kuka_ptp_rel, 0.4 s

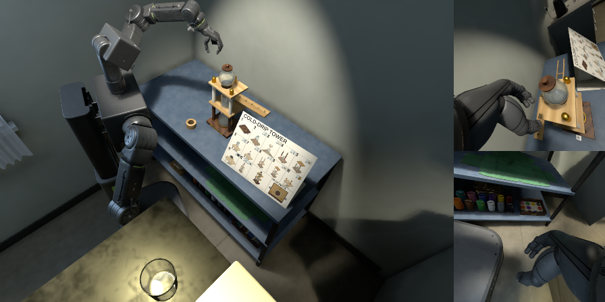R joints -37 23 -13 59 -34 9 87, 53 -295 476, -18 36 -91, 91 -28 -30, 34, tips 12 16 105, 20 63 105, 6 62 105, -8 34 55, -18 33 50. L joints 129 50 -102 99 105 -69 22, 525 175 1234, 0 -2 -100, -88 47 -1, 32, tips 12 -17 105, 20 -61 105, 6 -62 105, -8 -33 56, -18 -33 50. Torso joints 731. Base. Camera 47 -923 1952, 30 55 -78, 90 -43 4

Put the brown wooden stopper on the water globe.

R: PTP_REL {A1 0.07, A2 -0.07, A3 0.06, A4 -0.16, A5 -0.02, A6 0.08, A7 -0.07}
R: GRIP(33.9)
L: PTP_REL {A1 -0.44, A2 14.56, A3 -0.30, A4 8.12, A5 -1.32, A6 -1.64, A7 -6.19}
L: GRIP(31.3)
